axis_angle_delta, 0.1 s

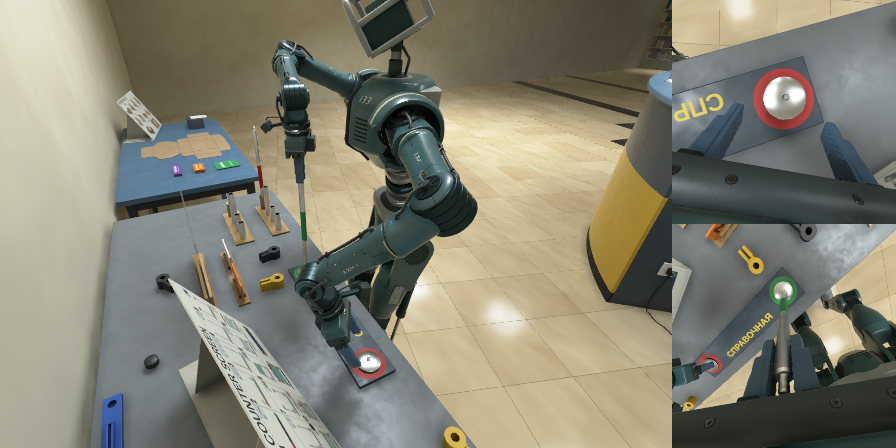R 308 136 347, -2 -1 -100, -18 -98 1, 15. L 206 485 76, -44 7 -90, 17 99 0, 82. Base. Camera 308 999 721, -10 -85 -52, -99 11 0

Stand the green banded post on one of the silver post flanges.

right position: 0.1 0.1 -0.2; gripper: 1.0
base: 0.0 0.0 0.0
